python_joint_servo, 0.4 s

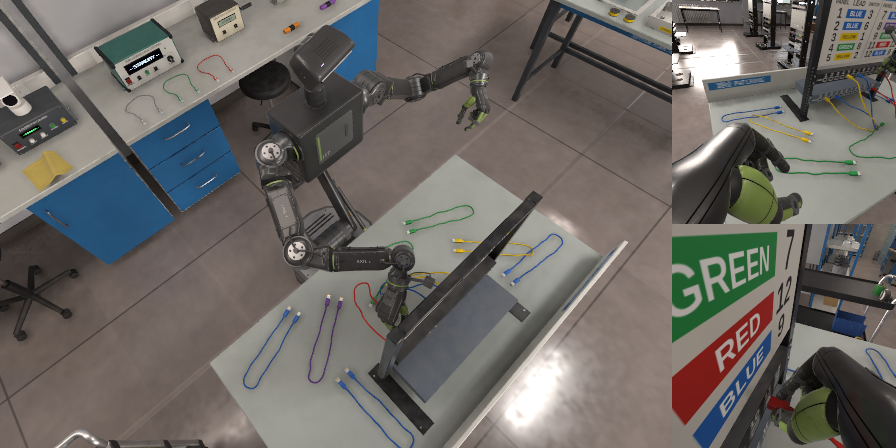R joints 73 28 -71 75 23 -102 134, 656 -277 204, 51 -4 -86, 1 -100 6, 0, tips 13 38 124, 15 61 127, 7 45 62, -11 43 56, -22 42 51. L joints -3 54 47 104 102 -102 11, 329 416 289, -11 -63 -77, -99 16 0, 14, tips 15 -27 124, 15 -67 126, 6 -43 74, -10 -41 66, -22 -40 59. Torso joints 450. Base. Camera 768 -559 1322, -39 30 -87, 69 72 -6
right.servo_j([1.280, 0.489, -1.243, 1.302, 0.407, -1.773, 2.339])
right.gripper.move(0.000)
right.move_thumb(0.013, 0.038, 0.124)
right.move_index(0.015, 0.061, 0.127)
right.move_middle(0.007, 0.045, 0.062)
right.move_ring(-0.011, 0.043, 0.056)
right.move_little(-0.022, 0.042, 0.051)
left.servo_j([-0.044, 0.951, 0.825, 1.812, 1.781, -1.777, 0.195])
left.gripper.move(0.014)
left.move_thumb(0.015, -0.027, 0.124)
left.move_index(0.015, -0.067, 0.126)
left.move_middle(0.006, -0.043, 0.074)
left.move_ring(-0.010, -0.041, 0.066)
left.move_little(-0.022, -0.040, 0.059)
torso.move(0.450)
base.move(0.000, 0.000, 0.000)

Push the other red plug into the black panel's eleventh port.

right.servo_j([1.288, 0.453, -1.244, 1.238, 0.400, -1.732, 2.324])
right.move_thumb(0.019, 0.069, 0.108)
right.move_index(0.022, 0.023, 0.107)
right.move_little(-0.021, 0.042, 0.051)
left.servo_j([-0.042, 0.953, 0.817, 1.806, 1.780, -1.774, 0.193])
left.move_thumb(0.015, -0.026, 0.124)
left.move_index(0.015, -0.068, 0.126)
